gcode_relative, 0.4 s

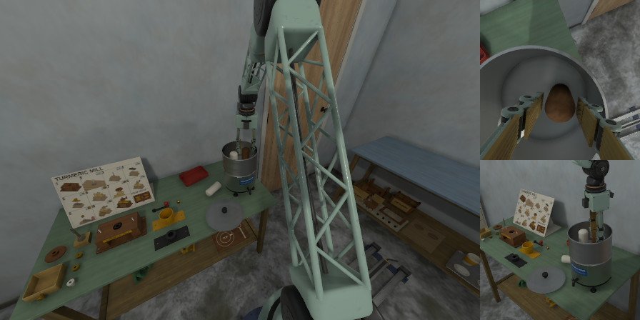R 796 -264 1044, 0 0 -100, -51 -86 0, 62. Camera 57 169 1588, 71 -38 -59, -47 -88 0

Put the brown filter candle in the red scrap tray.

G91 G1 X0.1 Y-0.1 Z2.4 A0.1 B0.1 C-13.0 S61.5
